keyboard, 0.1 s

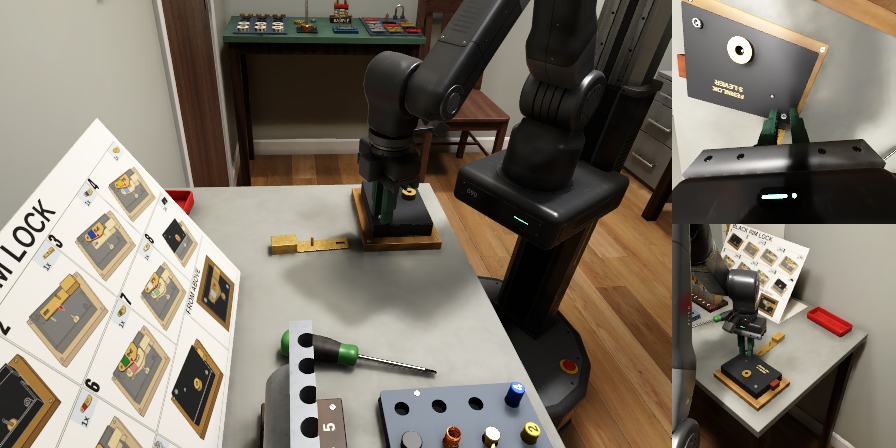R 94 429 638, 0 100 0, 47 0 -88, 16. Base. Camera 489, 2 58 81, 100 -3 0

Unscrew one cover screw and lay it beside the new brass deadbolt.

> e12
